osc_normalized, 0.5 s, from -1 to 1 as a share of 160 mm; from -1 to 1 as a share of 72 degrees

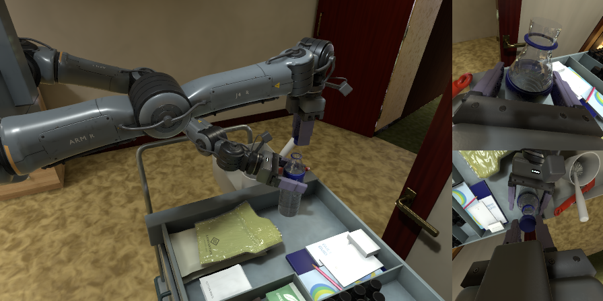R 724 -136 1227, 0 0 -100, 9 100 0, 30. L 741 -142 1093, 87 -43 -25, -44 -90 0, 81. Base. Camera 346 -717 1631, 24 79 -56, 96 -29 0

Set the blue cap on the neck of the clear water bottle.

[-0.008, 0.017, -0.003, 0.000, 0.002, 0.033, 0.50, 0.000, 0.004, 0.000, 0.000, 0.000, 0.000, -0.34, 0.000, 0.000, 0.000]
